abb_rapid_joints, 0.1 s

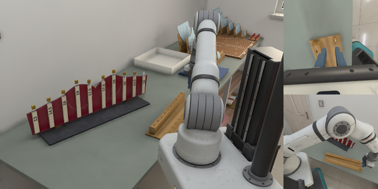R joints 114 55 74 0 51 -155, -203 -607 97, 1 0 -100, -66 75 -1, 22. Torso joints 532. Base. Camera 461 682 768, -25 -85 -46, -97 26 4
MoveAbsJ [113.5,54.7,73.9,0.4,51.4,-154.8], vmax, fine, tool0;
g_MoveTo 22.3;
Set_torso [531.9];
Set_base [0.0,0.0,0.0];

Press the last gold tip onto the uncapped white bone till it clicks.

MoveAbsJ [114.5,55.4,73.3,0.2,51.1,-156.1], vmax, fine, tool0;
g_MoveTo 22.8;
Set_base [0.1,0.0,0.0];
